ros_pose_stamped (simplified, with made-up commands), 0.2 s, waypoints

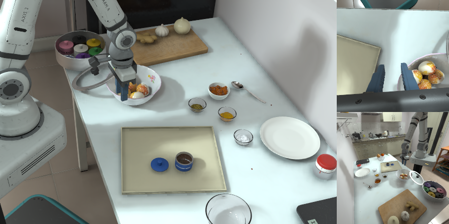R 360 -154 125, 0 1 -100, 46 89 1, 30. Base. Camera -519 -874 1086, 63 39 -67, 57 -82 7
pose: {position: {x: 0.3600, y: -0.1535, z: 0.1253}, orientation: {x: 0.238, y: 0.971, z: 0.004, w: 0.001}}
gripper: {position: 0.0304}
base: {forward: 0.0000, left: 0.0000, turn_left: 0.000}

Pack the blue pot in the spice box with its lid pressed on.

pose: {position: {x: 0.3402, y: -0.2050, z: 0.1241}, orientation: {x: 0.239, y: 0.971, z: 0.000, w: 0.000}}
base: {forward: -0.0002, left: 0.0000, turn_left: -0.001}
